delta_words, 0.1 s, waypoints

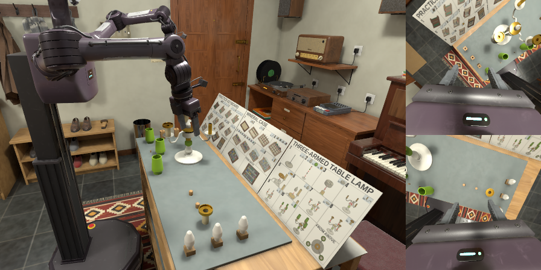R -42 344 815, 16 98 14, 66 0 -75, 68. L -157 224 1529, 19 98 -8, -39 0 -92, 70. Base. Camera 714, 1 41 91, 100 -1 0

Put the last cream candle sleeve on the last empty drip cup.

R near 2 ccw 1 L near 2 tipaway 0 B516427501
